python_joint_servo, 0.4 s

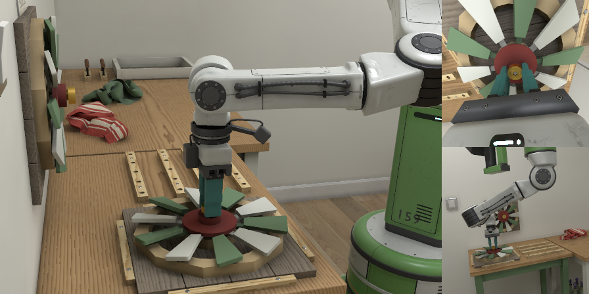R joints -36 66 92 86 -66 -87 -15, 810 -106 77, 0 0 -100, 58 81 0, 29. Torso joints 486. Base. Camera 1448 435 483, -73 -60 -33, -64 77 2
arm.servo_j([-0.624, 1.151, 1.598, 1.494, -1.155, -1.516, -0.268])
arm.gripper.move(0.029)
torso.move(0.486)
base.move(0.000, 0.000, 0.000)

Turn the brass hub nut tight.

arm.servo_j([-0.611, 1.226, 1.686, 1.483, -1.234, -1.435, 0.650])
arm.gripper.move(0.000)
